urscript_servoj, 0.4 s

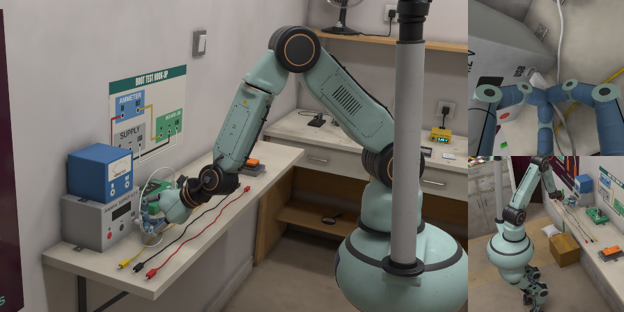R joints -32 34 119 -135 36 -22, 527 237 36, 77 3 -64, -64 -1 -77, 1, tips 0 -6 131, 9 4 132, -9 4 133. Torso joints 269. Base. Camera -105 1250 644, 35 -88 -33, -92 -39 7
servoj([-0.5573, 0.5974, 2.0742, -2.3538, 0.6369, -0.3803])
rq_move(253)
set_thumb([0.000, -0.006, 0.131])
set_index([0.009, 0.004, 0.132])
set_middle([-0.009, 0.004, 0.133])
set_torso([0.269])
set_base([0.000, 0.000, 0.0000])

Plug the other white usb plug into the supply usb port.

servoj([-0.5492, 0.6039, 2.0558, -2.3529, 0.6255, -0.3900])
rq_move(254)
set_thumb([0.000, -0.004, 0.129])
set_index([0.001, 0.001, 0.127])
set_middle([-0.001, 0.001, 0.127])
